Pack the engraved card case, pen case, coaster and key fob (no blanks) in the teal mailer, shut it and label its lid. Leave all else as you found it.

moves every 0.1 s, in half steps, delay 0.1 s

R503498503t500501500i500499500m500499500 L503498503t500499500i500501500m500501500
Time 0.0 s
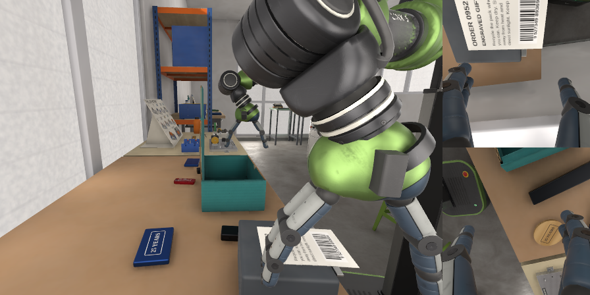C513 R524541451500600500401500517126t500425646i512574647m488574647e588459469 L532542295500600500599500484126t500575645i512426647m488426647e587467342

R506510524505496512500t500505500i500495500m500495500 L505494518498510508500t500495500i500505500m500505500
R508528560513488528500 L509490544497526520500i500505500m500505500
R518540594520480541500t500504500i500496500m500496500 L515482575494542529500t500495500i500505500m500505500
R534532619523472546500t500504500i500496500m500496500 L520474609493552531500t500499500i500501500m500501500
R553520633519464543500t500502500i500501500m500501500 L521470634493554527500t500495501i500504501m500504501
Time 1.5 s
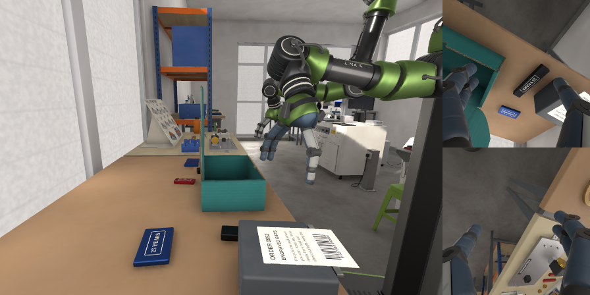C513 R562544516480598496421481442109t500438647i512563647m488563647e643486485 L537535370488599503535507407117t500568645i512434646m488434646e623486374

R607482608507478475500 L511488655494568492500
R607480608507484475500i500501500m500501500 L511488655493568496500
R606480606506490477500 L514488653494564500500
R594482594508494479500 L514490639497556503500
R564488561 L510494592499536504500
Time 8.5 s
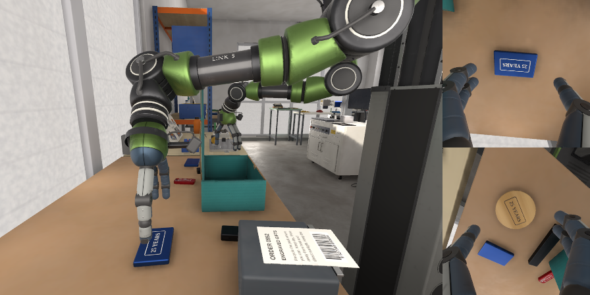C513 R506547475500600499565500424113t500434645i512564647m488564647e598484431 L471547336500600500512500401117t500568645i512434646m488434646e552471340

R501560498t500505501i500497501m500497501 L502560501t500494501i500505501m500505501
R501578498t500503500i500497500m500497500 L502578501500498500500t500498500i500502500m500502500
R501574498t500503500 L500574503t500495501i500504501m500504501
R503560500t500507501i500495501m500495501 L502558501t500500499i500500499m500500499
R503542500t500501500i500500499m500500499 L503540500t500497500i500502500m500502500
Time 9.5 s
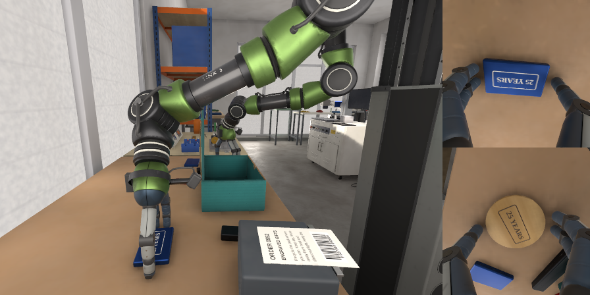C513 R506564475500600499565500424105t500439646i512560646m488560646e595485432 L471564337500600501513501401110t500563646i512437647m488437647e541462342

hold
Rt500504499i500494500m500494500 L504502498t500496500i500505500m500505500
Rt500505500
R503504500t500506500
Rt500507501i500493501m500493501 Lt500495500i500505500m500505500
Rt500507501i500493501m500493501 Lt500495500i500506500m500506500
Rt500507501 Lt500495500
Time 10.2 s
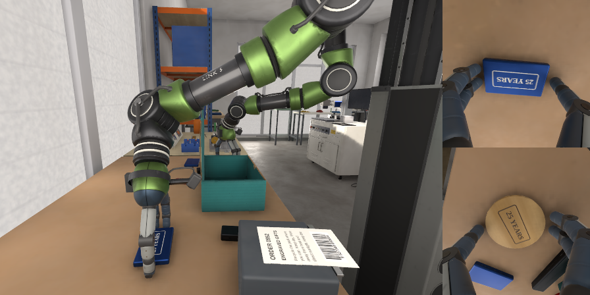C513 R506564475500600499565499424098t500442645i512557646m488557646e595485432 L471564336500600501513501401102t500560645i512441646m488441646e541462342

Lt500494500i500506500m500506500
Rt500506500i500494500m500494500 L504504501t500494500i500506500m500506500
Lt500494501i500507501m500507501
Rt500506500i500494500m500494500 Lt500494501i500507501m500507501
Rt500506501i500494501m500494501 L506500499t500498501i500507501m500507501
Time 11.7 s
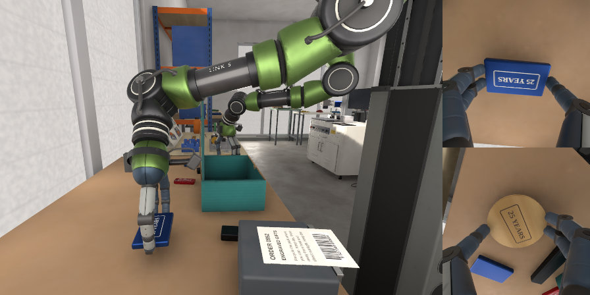C513 R506557475500600500565500424082t500451645i512550646m488549646e596484432 L471554337500600500513500401089t500553645i512447646m488447647e550469341

R501464498
R503484500
hold
hold
hold
L538484487503510500500
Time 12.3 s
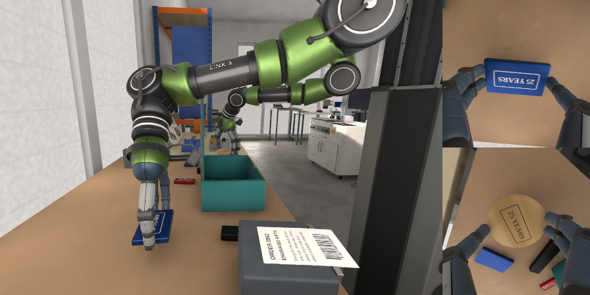C513 R506553475500600499565500424082t500451645i512550646m488549646e597484431 L471553336500600500513500401089t500553645i512447646m488447647e550469340

L575470475507520498500
L612456471511524499500
L627446480512524501500
L629442507511524506500
L617438539509524507500
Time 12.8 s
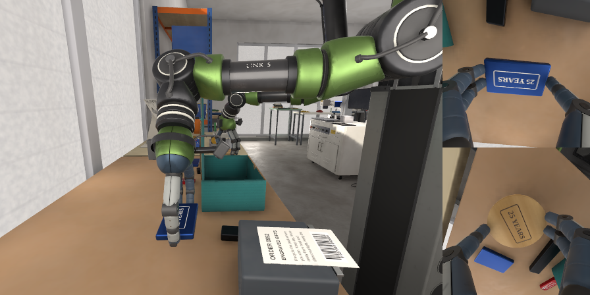C513 R506553475500600499565500424082t500451645i512550646m488549646e597484431 L489546333501600506499506400089t500553645i512447646m488447647e577483335

L593442576508524506500
L568450604506524505500
L544462626504524501500
L525472639501526498500
L513484645500526497500
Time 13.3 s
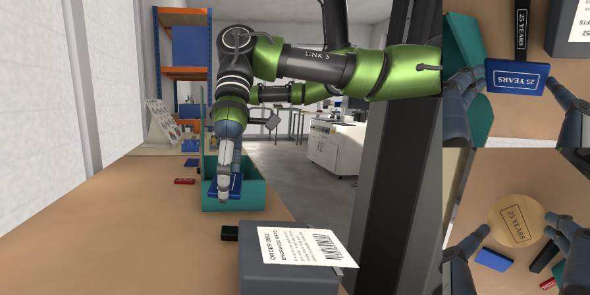C513 R506553475500600499565500424082t500451645i512550646m488549646e597484432 L505535351498599511482510402089t500553645i512447646m488447647e591486336

L507492650497524498500
L502504649494524498500
L497512650491524498500
L492530633487524500500
L489548611489522501500
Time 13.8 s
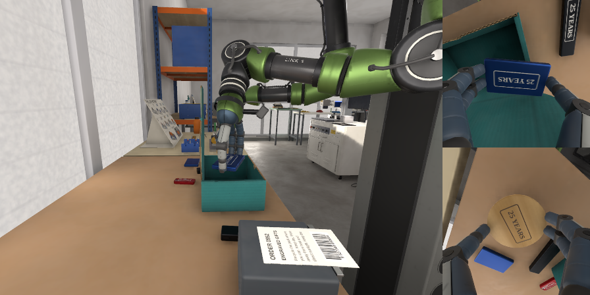C513 R506553475500600500565500424082t500451645i512550646m488549646e597484432 L506536382501600505465506407089t500553645i512447646m488447647e581482348

L493572573490516503500
L498588539
L502596514
L503594502
L502578497
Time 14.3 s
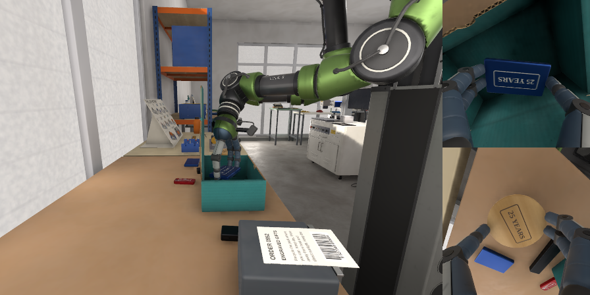C513 R506553476500600499565500424082t500451645i512550646m488549646e597484432 L504552395501600499457500410089t500553645i512447646m488447647e575479356

L501558498
L502534497
hold
hold
hold
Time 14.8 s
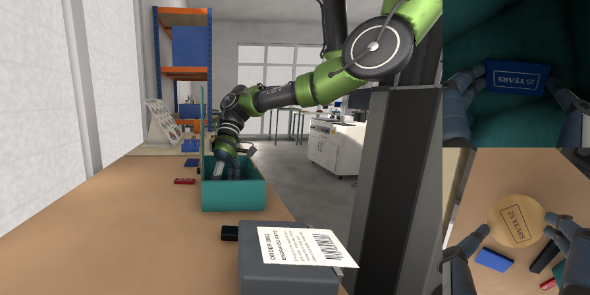C513 R506553476500600499565500424082t500451645i512550646m488549646e597484432 L504562395501600500457500410089t500553645i512447646m488447647e573478357

hold
hold
hold
L500500500
hold
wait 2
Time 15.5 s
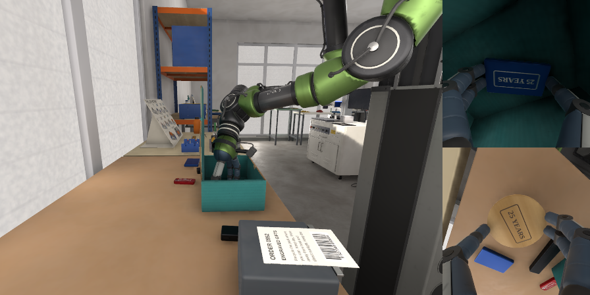C513 R506553475500600499565500424082t500451645i512550646m488549646e597484432 L504563395500600500457500410089t500553645i512447646m488447647e573478357

L501500498t500489500m500509500
Lt500495500i500504500m500504500
Lt500501500i500499500m500499500
L501496498t500502500i500498500m500498500
L503476500t500503500i500497500m500497500
L503452500t500504500i500496500m500496500
L503424500t500505500i500496500m500496500
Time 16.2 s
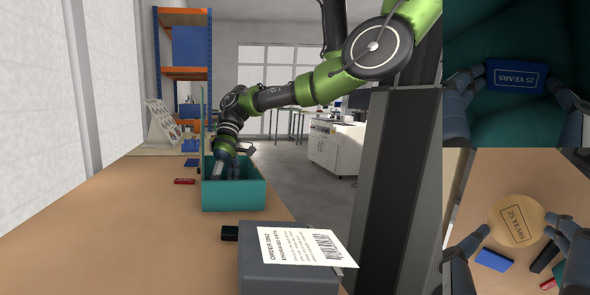C513 R506553475500600499565500424082t500451645i512550646m488549646e597484432 L504560395500600500457500410096t500557645i512444646m488444647e574478357

L504406498t500503500
L502400497
L502406497
L502434497
hold
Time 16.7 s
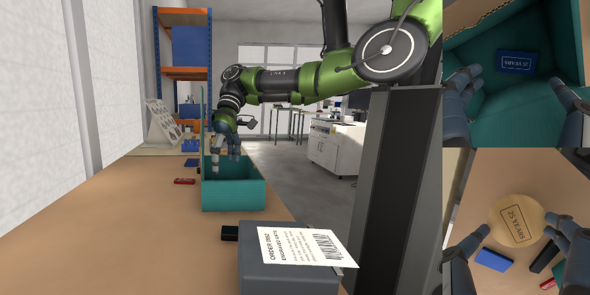C513 R506553475500600499565500424082t500451645i512550646m488549646e597484432 L504541395500600500457500410101t500560645i512442646m488442647e577480354

L503488500
hold
hold
hold
L518492458507478511500t500498500i500501500m500501500
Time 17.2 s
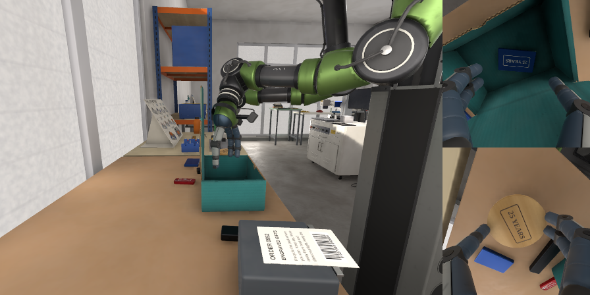C513 R506553475500600499565500424082t500451645i512550646m488549646e597484432 L504540395500600500457500410101t500560645i512442646m488442647e577480354

L533484419512454520500t500494501i500505501m500504501
L543484397517438526500t500498500i500501500m500501500
L541488400518432529500t500494501i500505501m500504501
L537496414518430529500t500499500i500501500m500502500
L531502425518430529500t500497500i500502500
